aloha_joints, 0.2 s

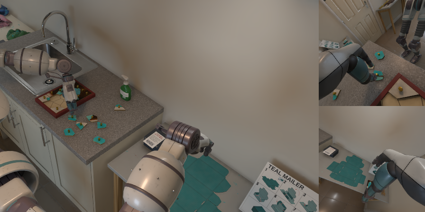R joints 29 106 17 100 101 -73 15, 606 -571 1355, 0 0 -100, 100 0 0, 119, tips 21 -14 152, 30 130 154, 6 130 155. L joints 113 65 -98 103 124 -70 -77, 608 279 988, 0 -1 -100, 27 96 -1, 14, tips 21 -34 153, 23 -83 155, 9 -54 93. Torso joints 476. Base. Camera -73 -968 2286, 57 49 -66, 71 -70 10
[1.966, 1.133, -1.709, 1.801, 2.173, -1.217, -1.337, 0.12, 0.021, -0.034, 0.153, 0.023, -0.083, 0.155, 0.009, -0.054, 0.093, 0.501, 1.843, 0.305, 1.749, 1.761, -1.277, 0.265, 1.00, 0.021, -0.014, 0.152, 0.030, 0.130, 0.154, 0.006, 0.130, 0.155, 0.476, 0.000, 0.000, 0.000]

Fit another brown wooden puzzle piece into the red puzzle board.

[1.952, 1.121, -1.696, 1.918, 2.137, -1.183, -1.272, 0.12, 0.021, -0.033, 0.153, 0.023, -0.083, 0.154, 0.009, -0.054, 0.093, 0.500, 1.843, 0.304, 1.749, 1.761, -1.277, 0.264, 1.00, 0.021, -0.014, 0.152, 0.030, 0.130, 0.154, 0.006, 0.130, 0.155, 0.476, 0.000, 0.000, 0.000]
